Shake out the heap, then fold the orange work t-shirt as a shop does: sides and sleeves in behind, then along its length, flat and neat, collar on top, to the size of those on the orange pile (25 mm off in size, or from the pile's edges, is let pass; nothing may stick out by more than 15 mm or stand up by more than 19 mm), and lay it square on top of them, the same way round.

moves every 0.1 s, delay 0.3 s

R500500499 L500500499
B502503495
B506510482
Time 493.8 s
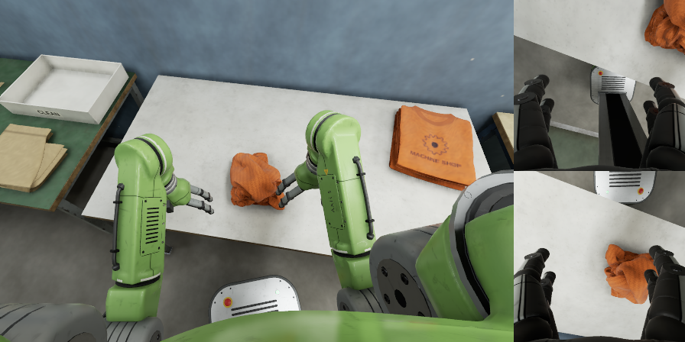C561 R533647314500600500402500482126t518426647i518574647m482574647r482426647e547612244 L449652305500600500598500518126t518574647i518426647m482426647r482574647e449612232 E490560

B511520464
B516530449
B521536438
B523539432
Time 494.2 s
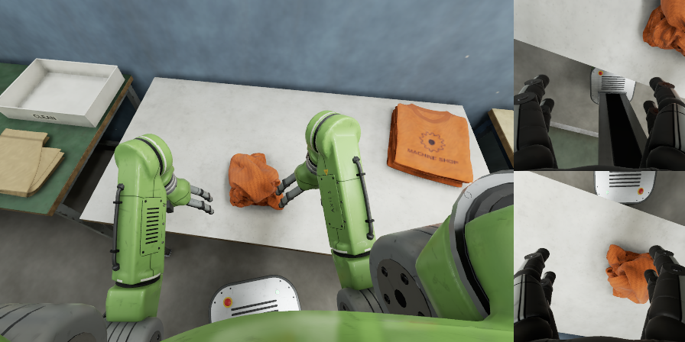C560 R533647314499600500402499482126t518426647i518574647m482574647r482426647e546612245 L448652305500600500598500518126t518574647i518426647m482426647r482574647e448613231 E490560

B523539432
B521535439
B517528450
B511519464
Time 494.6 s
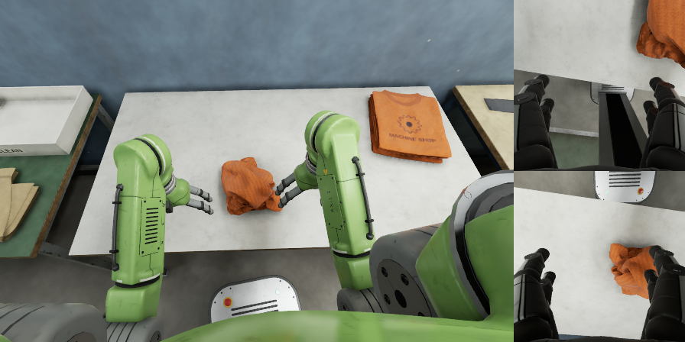C560 R533646314500600500402500482126t518426647i518574647m482574647r482426647e550612245 L449652305500600500598500518126t518574647i518426647m482426647r482574647e451613230 E490560

L505498499 B505509483
R504499497
hold
hold
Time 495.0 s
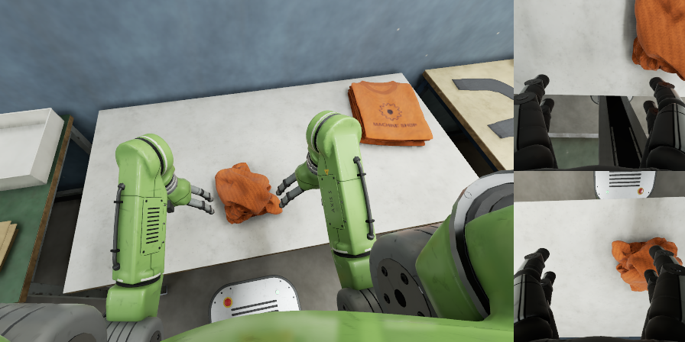C561 R534647314500600500402500482126t518426647i518574647m482574647r482426647e549612243 L450652304500600499598500518126t518574647i518426647m482426647r482574647e451612230 E490560

hold
hold
R483505506500495500500t500502500i500499500m500499500r500501500
R469511510500490500500t500507500i500493500m500493500r500507500
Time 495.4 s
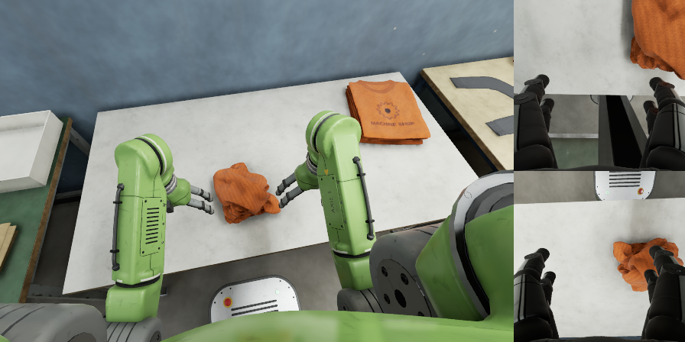C560 R533647314500600500402500482126t518426647i518574647m482574647r482426647e546612244 L449652305500600500598500518126t518574647i518426647m482426647r482574647e448612232 E490560

R463514512500488500500t500512500i500488500m500488500r500512500
R463514512500488500500t500511500i500489500m500489500r500511500
R463513512500488500500t500508499i500490499m500490499r500510499e491509521
R463513513501488501500t500505500i500491500m500491500r500509500e490504520
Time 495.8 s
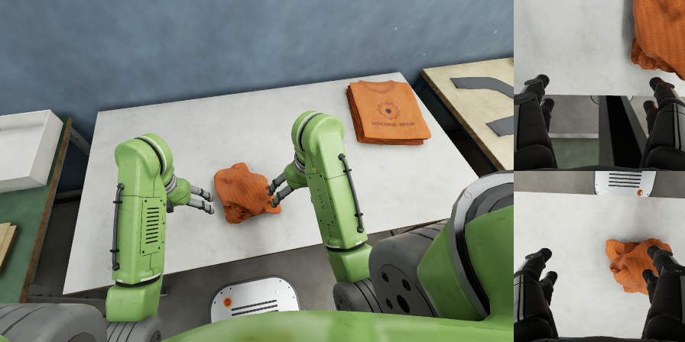C561 R526650317500600500404500473121t518432647i518568647m482568647r482431647e547614247 L449652305500600500598500518126t518574647i518426647m482426647r482574647e449612232 E490560

R463513512501488501500t500505500i500496500m500496500r500504500e488502519
R463513512501488501500t500502500e487501519
R463514512501488501500t500504501i500485500m500485500r500515500e485501520
R463514512501488501500t500498500i500498500m500498500r500502500e483504520 Le500499500
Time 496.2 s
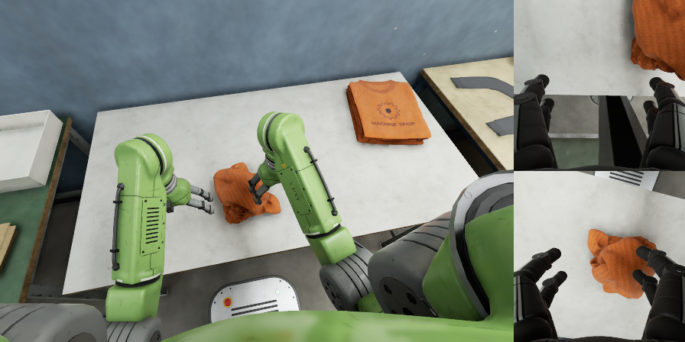C561 R510655322501600499410500457097t518443647i518555647m482555647r482445647e543616256 L449652305500600500598500518126t518574647i518426647m482426647r482574647e448612231 E490560

R466515511501488501500t500501500i500499500m500499500r500501500
R470517510501489501500t500502499i500506499m500506499r500494499
R478522508500493501500
R485527506t500501500i500502500m500502500r500498500
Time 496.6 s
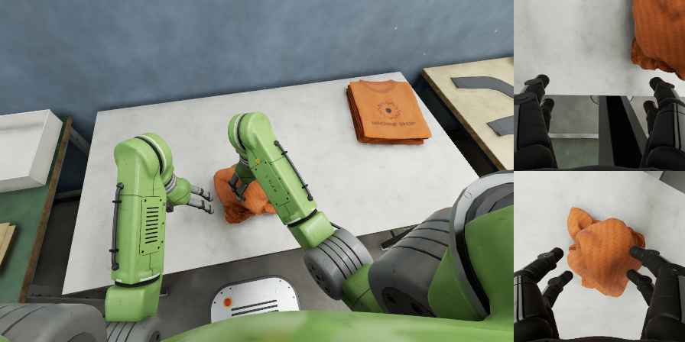C561 R495661328501600500418501442088t518444647i518549647m482549647r482451647e537616265 L449651305500600500598500518126t518574647i518426647m482426647r482574647e449612231 E490560

R491530504501499501500
R495532503
R496533502
R497531502
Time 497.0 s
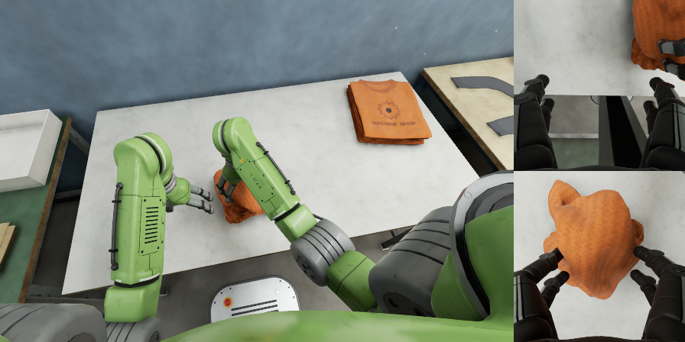C561 R486670331501600499423500436090t518447647i518553647m482553647r482447647e532620270 L449651305500600500598500518126t518574647i518426647m482426647r482574647e449611231 E490560

R498520501
hold
hold
hold
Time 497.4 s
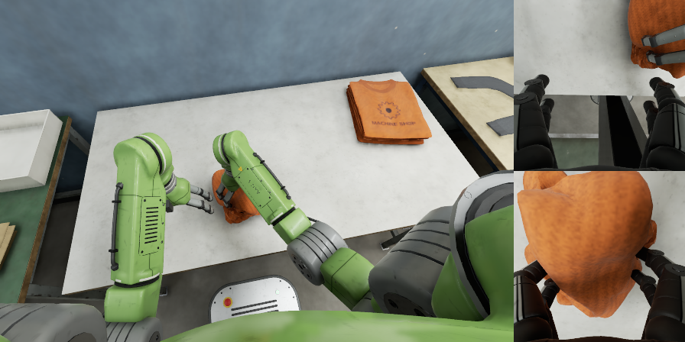C561 R484684332501600500424500435090t518447647i518553647m482553647r482447647e530625271 L449651305500600500598500518126t518574647i518426647m482426647r482574647e449611231 E490560

hold
Rt500506500i500496500m500496500r500504500
hold
Ri500495500m500496500r500504500
Ri500495500m500495500r500505500
